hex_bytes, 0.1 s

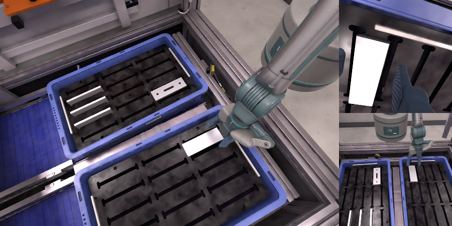R 160 593 150, -11 98 -17, 43 -11 -90, 66. Camera 1460, -4 91 41, 100 4 0

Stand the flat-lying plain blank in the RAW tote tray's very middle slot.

7F57DC849800800800434
